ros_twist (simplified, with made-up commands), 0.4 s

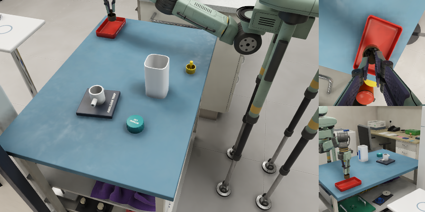R 899 -28 117, 0 0 -100, 90 44 0, 13. Base. Camera 183 1042 748, 27 -63 -73, -92 -39 0

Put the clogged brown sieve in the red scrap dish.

twist: {linear: {x: 0.001, y: -0.003, z: -0.026}, angular: {x: 0.00, y: 0.01, z: 0.00}}
gripper: {position: 0.008}
cmd_vel: {linear: {x: 0.000, y: 0.000}, angular: {z: 0.000}}
